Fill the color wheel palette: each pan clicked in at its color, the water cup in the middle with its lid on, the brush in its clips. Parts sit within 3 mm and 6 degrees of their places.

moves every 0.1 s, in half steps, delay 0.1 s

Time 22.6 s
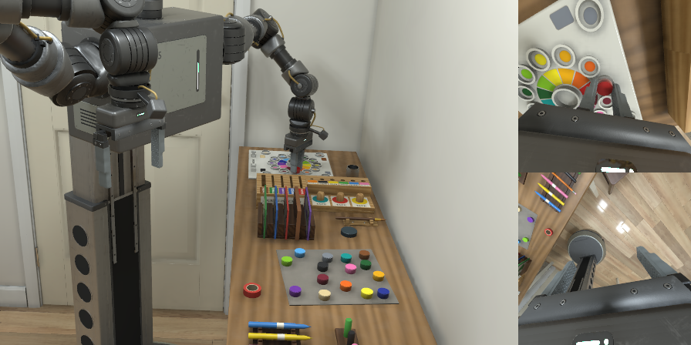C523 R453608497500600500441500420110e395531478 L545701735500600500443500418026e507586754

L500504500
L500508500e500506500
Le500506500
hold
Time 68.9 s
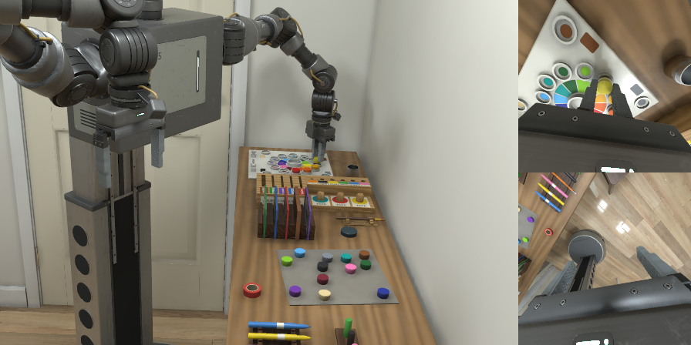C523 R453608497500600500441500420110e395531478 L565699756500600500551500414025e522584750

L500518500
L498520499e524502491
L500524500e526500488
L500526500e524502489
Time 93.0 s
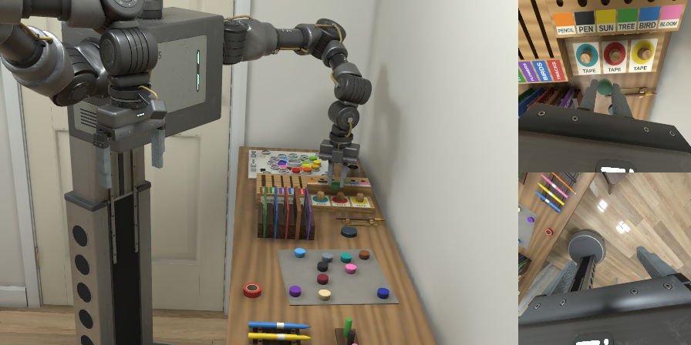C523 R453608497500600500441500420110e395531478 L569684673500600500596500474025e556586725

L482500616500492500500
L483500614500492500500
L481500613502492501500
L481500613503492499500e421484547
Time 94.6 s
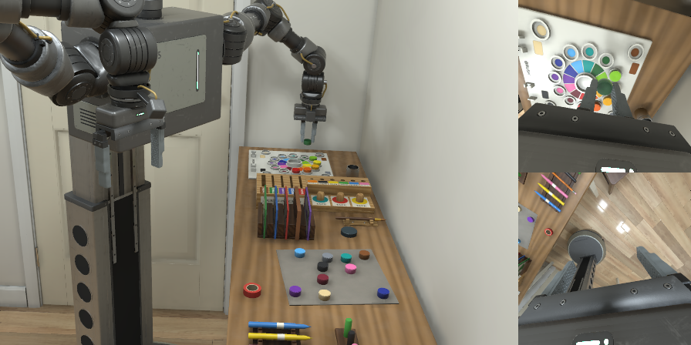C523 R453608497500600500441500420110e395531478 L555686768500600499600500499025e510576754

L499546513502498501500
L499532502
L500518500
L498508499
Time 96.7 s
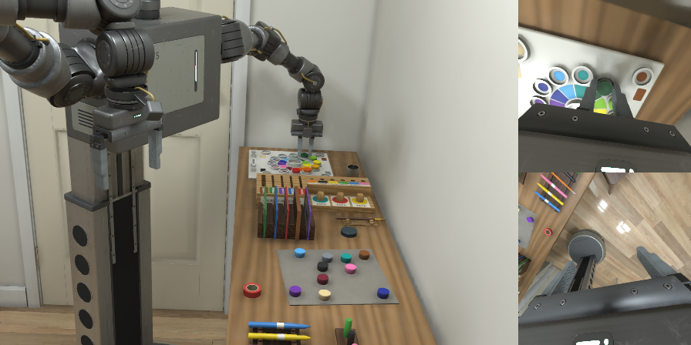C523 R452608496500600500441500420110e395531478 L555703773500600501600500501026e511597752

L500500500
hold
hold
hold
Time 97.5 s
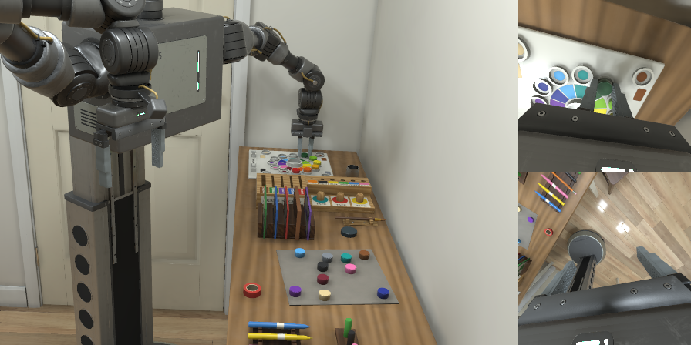C523 R453608497500600500441500420110e395531478 L555703773500600501600500501025e509596753

L500498500
L500500500498500499514
L500502500
hold
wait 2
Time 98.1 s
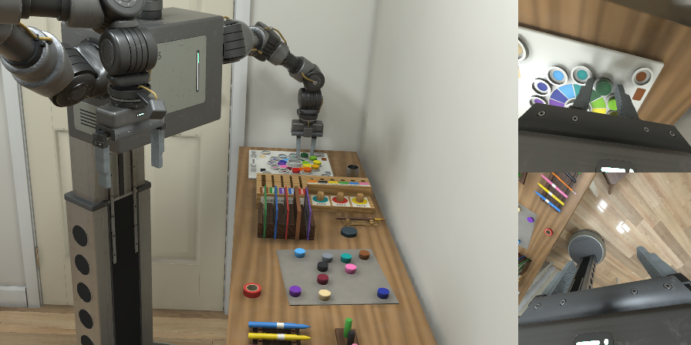C523 R453608497500600500441500420110e395531478 L555703773500600500600500501039e510596753

hold
L497500501
L497488501
L499472497
L501444491
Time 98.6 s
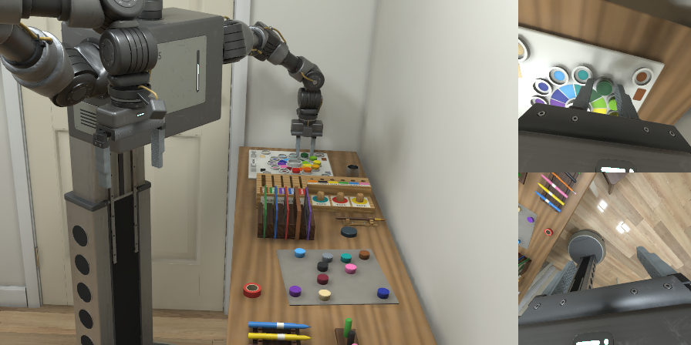C523 R453608497500600500441500420110e395531478 L555702773500600500600500501039e509596753

L501426479500504500500
L504434448502508501500
L508456415500508500500e481488507
L511480396499508502500
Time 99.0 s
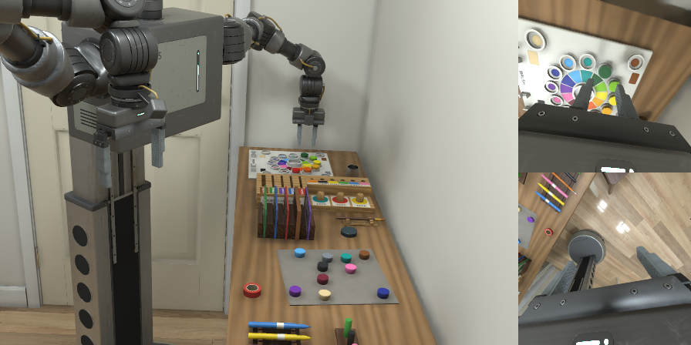C523 R453608497500600500441500420110e395531478 L556688766500600501600500497039e503588755

L511494391499510502500
L511500387500510500500
L513500388498508499500e528508494
L511500387497510501500e537514490
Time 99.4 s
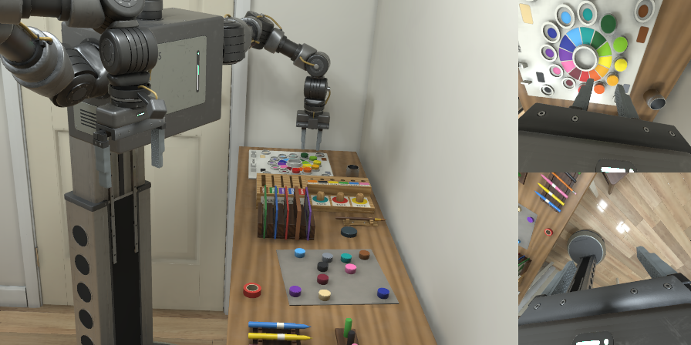C523 R453608497500600500441500420110e395531478 L557686746500600501600500492039e505588755

L510500389499510502500
L514500391500510500500
L517500393498508499500
L520500392497508501500e589482466
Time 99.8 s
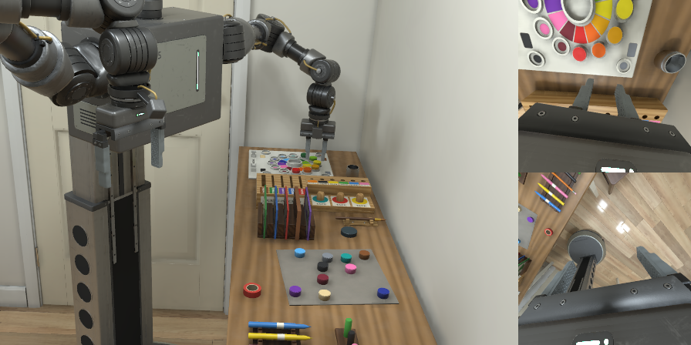C523 R453608497500600500441500420110e395531478 L560686723500600501599500485039e515589752

L522500393499510502500e600478456
L525500391500510500500e606480446
L527500392500510500500
L523500392499508502500
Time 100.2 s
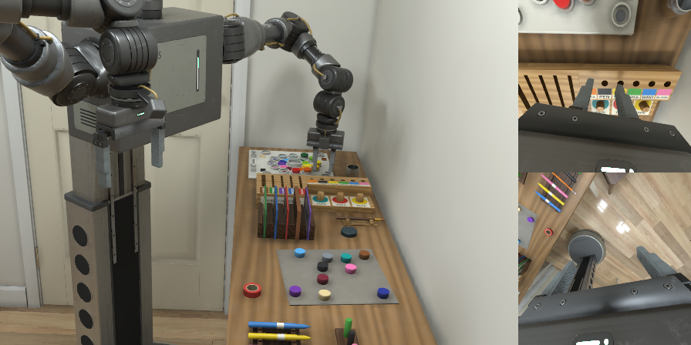C523 R453608497500600500441500420110e395531478 L564686700500600501598500478039e535585743

L521498391497508501500
L516498390498510499500
L515500392500510500500
L513500392500510500500
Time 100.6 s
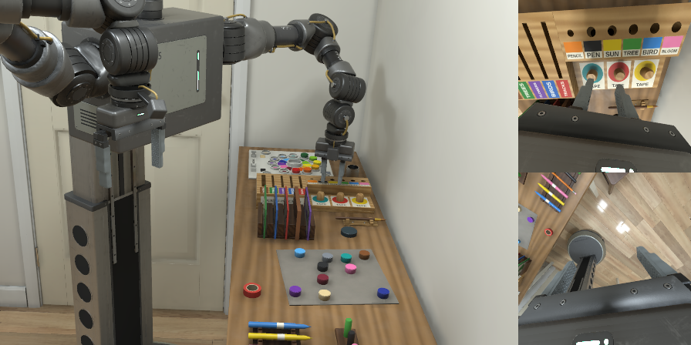C523 R453608497500600500441500420110e395531478 L568686677500600500596500472039e555584727

L509500390500508500500
L502498391500508500500
L499498391500510500500e555498393
L496498389498510499500e547498390
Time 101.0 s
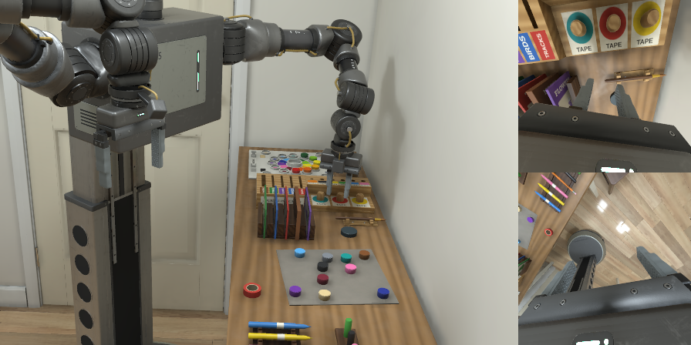C523 R453608497500600500441500420110e395531478 L570687654500600501594500466039e569585705

L494500388498510499500e539500388
L496500389500508500500e531502385
L499500391499508502500
L502500391499510502500
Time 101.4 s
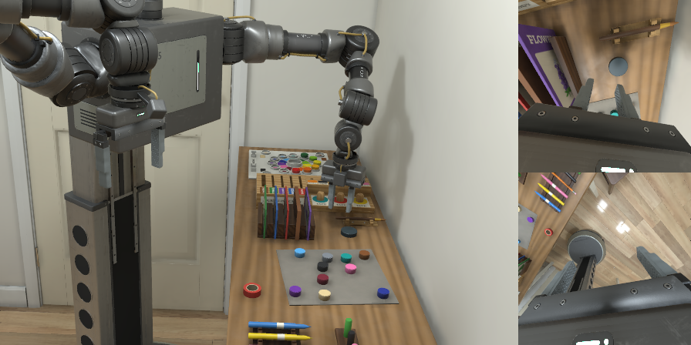C523 R453608497500600500441500420110e395531478 L568686631500600500591500460039e578585681

L506500391500510500500
L508504392500510500500
L507514401500508500500
L506528430498506499500
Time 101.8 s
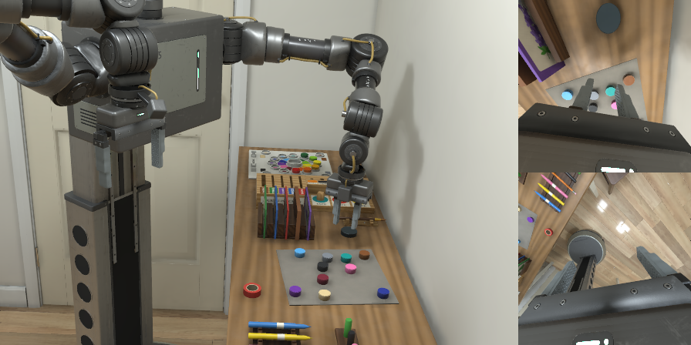C523 R453608497500600500441500420110e395531478 L569687608500600500588501453039e579586658

L505540458e493524451
L504538486
L502526497
L500514500
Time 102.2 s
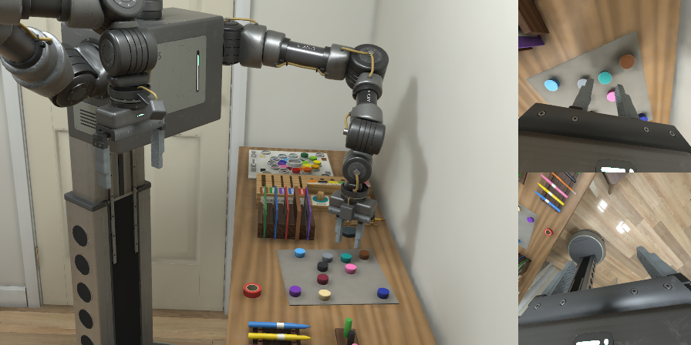C523 R453608497500600500441500420110e395531478 L570694597500600500587500451039e578591647

L499508502
hold
hold
L500500500
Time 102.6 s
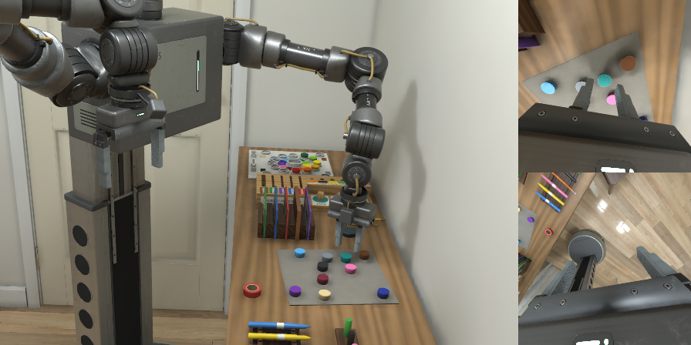C523 R453608497500600500441500420110e395531478 L570696597500600500587500451039e578592647

hold
L500502500
L498512499
L498524499
L500530500
L502530501
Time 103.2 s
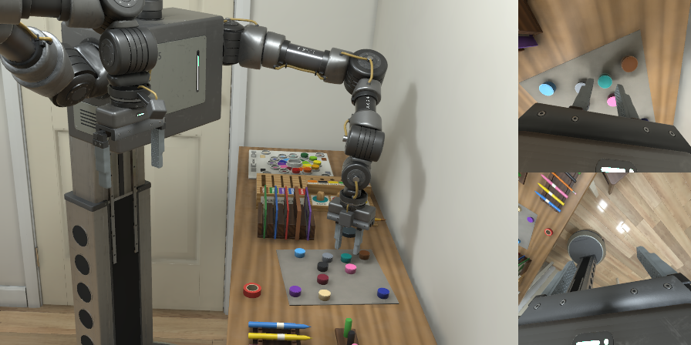C523 R453608497500600500441500420110e395531478 L570699597500600500587500451039e577594647

L500522500
L500512500
hold
hold
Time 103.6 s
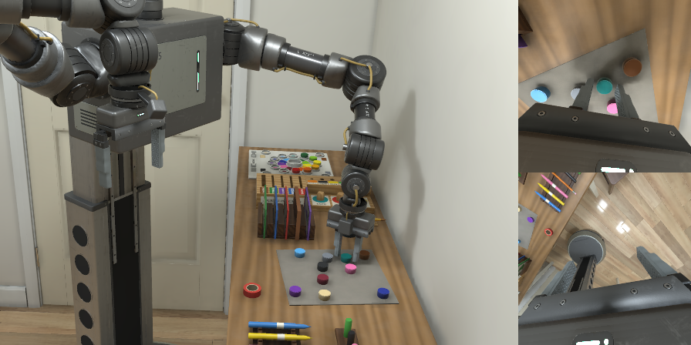C523 R453608497500600500441500420110e395531478 L570703597500600500587500451039e577597646

L500500500500500500460
hold
hold
hold
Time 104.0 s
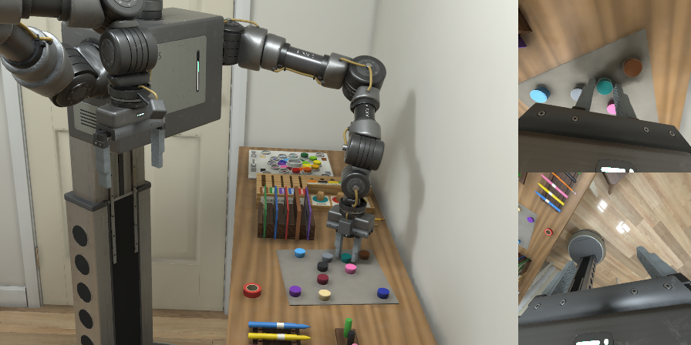C523 R453608497500600500441500420110e395531478 L570704597500600500587500451028e577597646

hold
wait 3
L500486500
L499466502
L498440511500502500500
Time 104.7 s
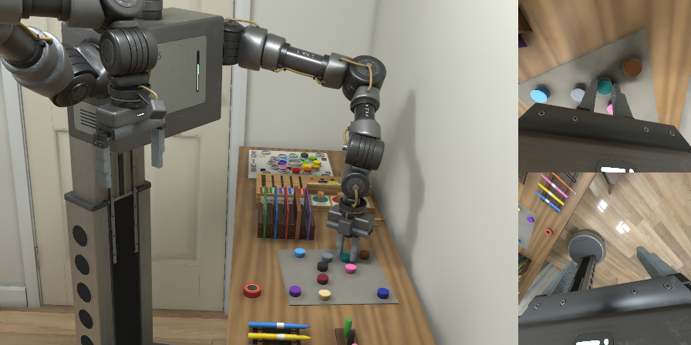C523 R453608497500600500441500420110e395531478 L570703597500600500587500451025e577597646

L497422524500506500500
L491430556502508501500e511446554
L486450588502508501500e509454581
L485474608500508500500
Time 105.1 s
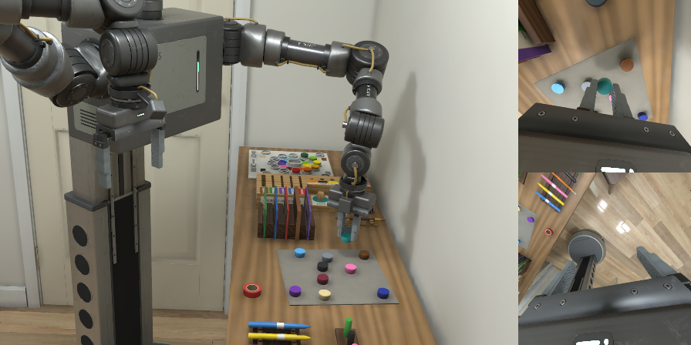C523 R453608497500600500441500420110e395531478 L569689602500600500585500448025e579587653

L489486613500510500500
L494494616502510501500
L499496612502510501500
L505496614500508500500
